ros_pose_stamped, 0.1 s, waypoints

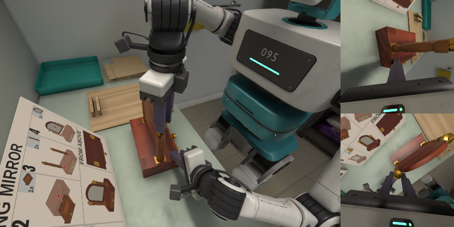R 451 -8 1055, 0 0 -100, -76 -65 0, 31. L 408 1 879, -1 -80 -60, -2 -60 80, 0. Base. Camera 576 244 1367, -35 -62 -70, -89 45 6
right_pose: {position: {x: 0.4509, y: -0.0082, z: 1.0554}, orientation: {x: 0.907, y: -0.421, z: 0.000, w: 0.000}}
right_gripper: {position: 0.0307}
left_pose: {position: {x: 0.4081, y: 0.0013, z: 0.8791}, orientation: {x: 0.894, y: -0.010, z: -0.003, w: 0.447}}
left_gripper: {position: 0.0000}
base: {forward: 0.0000, left: 0.0000, turn_left: 0.000}

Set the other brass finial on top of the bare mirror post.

right_pose: {position: {x: 0.4522, y: -0.0083, z: 1.0530}, orientation: {x: 0.907, y: -0.421, z: 0.000, w: 0.000}}
right_gripper: {position: 0.0003}
left_pose: {position: {x: 0.4081, y: 0.0010, z: 0.8684}, orientation: {x: 0.899, y: -0.007, z: -0.005, w: 0.438}}
base: {forward: -0.0005, left: 0.0000, turn_left: 0.000}
